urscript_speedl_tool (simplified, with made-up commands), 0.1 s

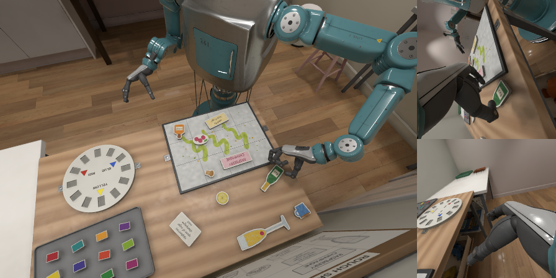R -285 632 522, 10 59 -80, -99 9 -5, 96, tips 15 -12 123, 21 106 124, 4 106 125. L 263 640 211, -37 83 -43, 76 0 -65, 30, tips 15 -16 111, 16 -77 109, 6 -44 73. Base. Camera 676, 2 89 46, 100 -2 0

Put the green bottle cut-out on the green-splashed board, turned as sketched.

right: speedl(in_tool([0.000, 0.000, 0.000, 0.00, 0.00, 0.00]), a=5)
right: rq_move(0)
right: set_thumb([0.000, 0.000, 0.000])
right: set_index([0.000, 0.000, 0.000])
right: set_middle([0.000, 0.000, 0.000])
left: speedl(in_tool([-0.003, 0.002, 0.014, 0.02, 0.00, 0.03]), a=5)
left: rq_move(193)
left: set_thumb([0.000, 0.000, 0.000])
left: set_index([0.000, 0.000, 0.000])
left: set_middle([0.000, 0.000, 0.000])
set_base([0.000, 0.000, 0.00])
